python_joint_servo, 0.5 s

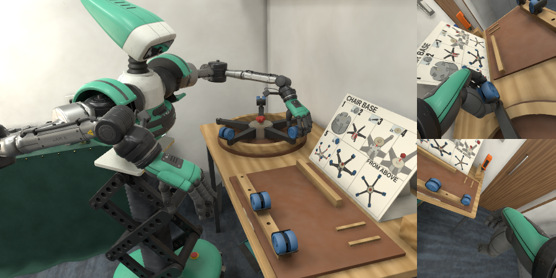R joints 87 111 -67 121 103 -63 -4, 387 -427 263, -2 0 -100, 96 26 -2, 49, tips 15 15 124, 21 79 125, 4 79 125, -13 80 122, -28 81 109. L joints 74 71 -72 91 105 -53 -35, 544 321 110, 0 -3 -100, -69 72 -2, 44, tips 16 -16 124, 21 -76 125, 4 -76 125, -13 -76 122, -28 -82 110. Torso joints 237. Base. Camera 623 -867 637, -34 85 -41, 94 33 -9
right.servo_j([1.521, 1.945, -1.168, 2.111, 1.800, -1.105, -0.078])
right.gripper.move(0.049)
right.move_thumb(0.015, 0.015, 0.124)
right.move_index(0.021, 0.079, 0.125)
right.move_middle(0.004, 0.079, 0.125)
right.move_ring(-0.013, 0.080, 0.122)
right.move_little(-0.028, 0.081, 0.109)
left.servo_j([1.290, 1.242, -1.264, 1.583, 1.825, -0.917, -0.617])
left.gripper.move(0.044)
left.move_thumb(0.016, -0.016, 0.124)
left.move_index(0.021, -0.076, 0.125)
left.move_middle(0.004, -0.076, 0.125)
left.move_ring(-0.013, -0.076, 0.122)
left.move_little(-0.028, -0.082, 0.110)
torso.move(0.237)
base.move(0.000, 0.000, 0.000)

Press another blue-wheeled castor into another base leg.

right.servo_j([1.522, 1.948, -1.171, 2.111, 1.802, -1.103, -0.081])
right.gripper.move(0.050)
left.servo_j([1.292, 1.248, -1.256, 1.600, 1.836, -0.934, -0.632])
left.gripper.move(0.030)
left.move_thumb(0.019, -0.061, 0.109)
left.move_index(0.021, -0.053, 0.119)
left.move_middle(0.004, -0.063, 0.122)
left.move_ring(-0.012, -0.070, 0.121)
